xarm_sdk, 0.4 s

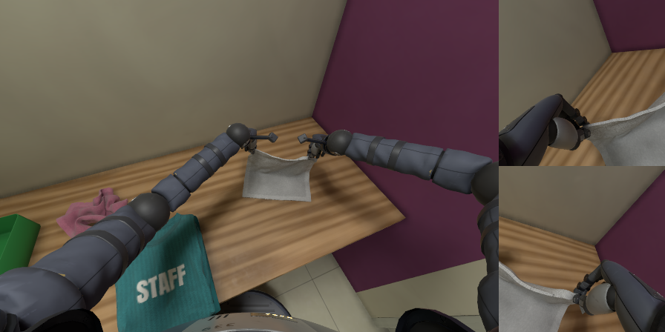R 641 -245 168, 6 8 -99, 99 -14 5, 0, tips 17 39 125, 22 52 126, 8 52 126, -13 47 122, -27 49 109. L 672 -15 169, 7 -10 -99, -99 13 -8, 0, tips 17 -39 124, 22 -52 126, 3 -45 124, -12 -47 122, -28 -48 109. Base. Head 0 52. Camera 126 0 752, 62 0 -78, 0 -100 0
right.set_servo_cartesian([641.2, -244.8, 168.3, 177.1, -5.0, 82.0])
right.set_gripper_position(0)
right.move_thumb(17.1, 39.4, 124.8)
right.move_index(21.8, 52.1, 126.2)
right.move_middle(8.0, 52.1, 125.6)
right.move_ring(-12.6, 46.8, 121.8)
right.move_little(-27.1, 48.5, 109.5)
left.set_servo_cartesian([671.5, -14.6, 169.3, -175.4, -5.2, -97.7])
left.set_gripper_position(0)
left.move_thumb(16.6, -39.4, 124.3)
left.move_index(22.1, -51.5, 126.1)
left.move_middle(3.0, -44.6, 123.7)
left.move_ring(-12.4, -47.0, 122.0)
left.move_little(-27.9, -48.4, 109.3)
base.move(0.0, 0.0, 0.0)
head.move(-0.1, 51.6)

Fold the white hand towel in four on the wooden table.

right.set_servo_cartesian([665.8, -248.7, 147.3, 177.5, -4.9, 82.0])
right.move_thumb(20.8, 80.5, 100.9)
right.move_index(18.7, 26.6, 113.1)
right.move_middle(4.8, 39.9, 118.6)
right.move_ring(-12.6, 47.6, 121.7)
right.move_little(-27.0, 48.5, 109.5)
left.set_servo_cartesian([697.3, -17.7, 148.4, -175.7, -5.3, -97.6])
left.move_thumb(20.8, -78.3, 101.2)
left.move_index(18.0, -26.3, 112.6)
left.move_middle(5.5, -37.0, 119.4)
